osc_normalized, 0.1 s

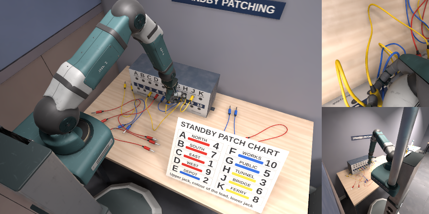R 565 -193 132, 41 -63 -66, -7 70 -71, 2, tips 18 33 107, 19 56 109, 6 44 61. Base. Camera -154 -431 963, 58 30 -76, 41 -91 -5

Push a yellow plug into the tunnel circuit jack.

[0.009, 0.000, 0.006, -0.008, -0.018, 0.010, 1.00, 0.000, 0.000, 0.000, 0.000, 0.000, 0.000, 0.000, 0.000, 0.000, 0.000, 0.000, 0.000]
